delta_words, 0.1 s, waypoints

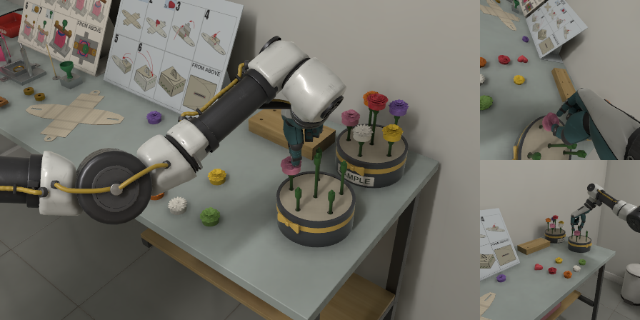R 69 584 767, 0 100 1, -5 -1 100, 7, tips 15 32 124, 15 65 127, 6 43 74, -10 40 66, -21 39 59. Base. Camera 725, -3 61 79, 100 5 0

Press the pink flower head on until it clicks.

R left 1 up 1 tipnear 1 close 2t500500501i500497499m500500500r500500500l500500500 B500500500
